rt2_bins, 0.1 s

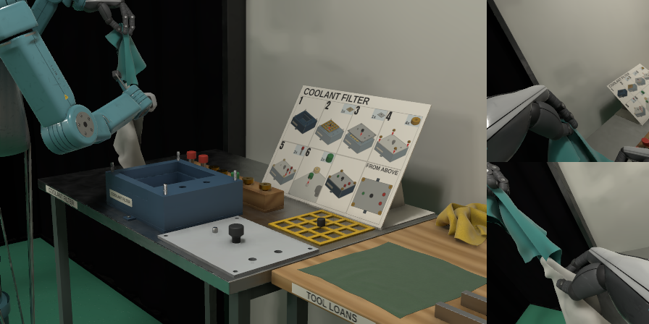R 488 52 193, -6 94 -32, 100 7 2, 0, tips 24 45 122, 23 61 126, 5 56 123. L 504 79 404, 32 -41 -85, -89 17 -42, 0, tips 5 -41 123, 20 -41 121, 5 -55 127. Base. Camera -447 -1663 511, 60 76 -24, 79 -62 0

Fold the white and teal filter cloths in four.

0 128 128 128 128 128 128 255 128 128 128 128 128 128 128 128 128 128 129 130 128 128 128 255 128 128 128 128 128 128 128 128 128 128 128 128
